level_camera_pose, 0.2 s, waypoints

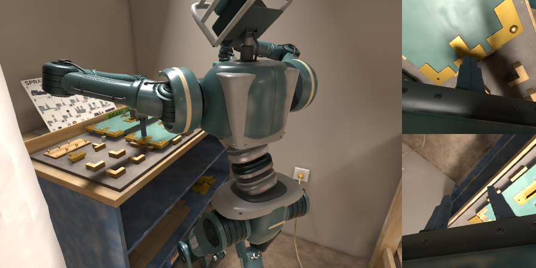R 109 233 1079, 1 100 0, -89 0 -45, 60. L -241 382 920, 0 100 0, 22 0 -98, 0. Base. Camera 461, 0 39 92, 100 1 0
R527558520501600500411500455060 L440596480500600500522500402000 B500500500

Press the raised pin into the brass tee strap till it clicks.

hold
